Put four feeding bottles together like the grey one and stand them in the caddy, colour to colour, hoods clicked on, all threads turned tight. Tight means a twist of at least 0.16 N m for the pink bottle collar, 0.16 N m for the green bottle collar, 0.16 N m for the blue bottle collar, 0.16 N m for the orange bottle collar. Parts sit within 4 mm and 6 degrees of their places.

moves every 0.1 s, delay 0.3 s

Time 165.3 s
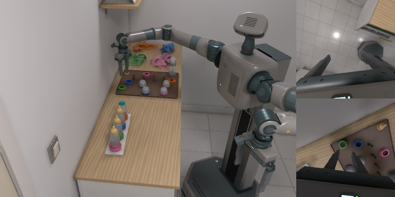C534 R459744693500600499562500578051e539676722 L601706427500600500464500593128e685647431

R500517579501506500500
R500519577501506500500
R500521571501506500500
R500521554501505501500
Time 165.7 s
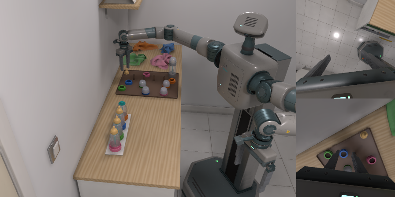C534 R458749721500600499568500573051e543677726 L601706427500600500464500593128e685647431

R500519536501504501500
R500512518
hold
hold
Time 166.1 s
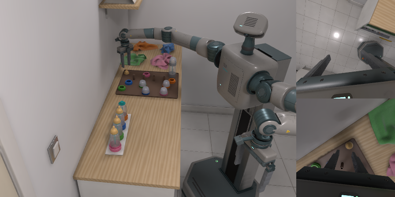C534 R458756745500600499573501568051e539680722 L601706427500600500464500593128e685647431

hold
hold
hold
hold
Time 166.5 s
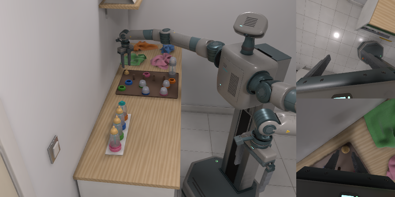C534 R457760750500600499574500567051e536682720 L601706427500600500464500593128e685647431

R501498498
R501498497
hold
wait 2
R502505500
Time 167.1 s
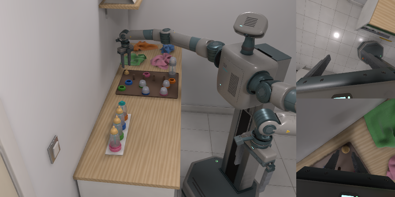C534 R457760750500600500574500567051e537682721 L601706427500600500464500593128e685647431

R502513500
R502524500
R501530500
R501529500
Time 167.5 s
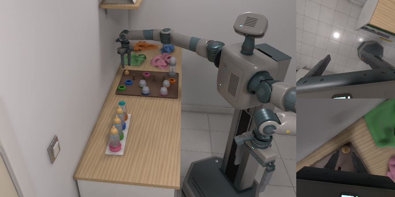C534 R457761749500600500574500567051e537682721 L601706427500600500464500593128e685647431

R501522500
hold
R501504500
hold
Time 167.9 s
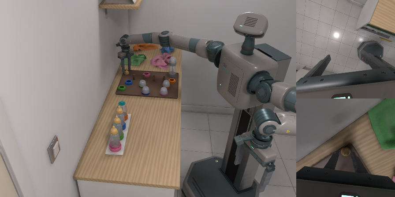C534 R457770750500600500574500567051e535686719 L601706427500600500464500593128e685647431

R502499500500501500480
hold
hold
hold
